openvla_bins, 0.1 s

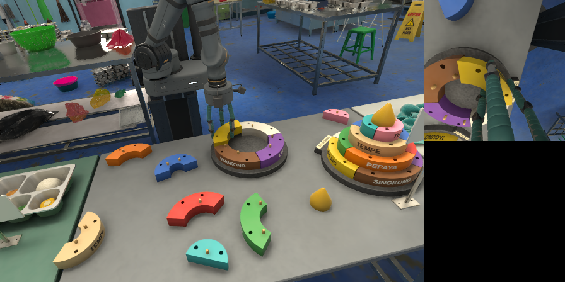R 42 -35 945, 11 81 57, -84 -24 50, 67. Base. Camera 582, -10 -81 -57

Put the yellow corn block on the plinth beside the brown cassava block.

128 130 130 128 128 128 116 128 128 128
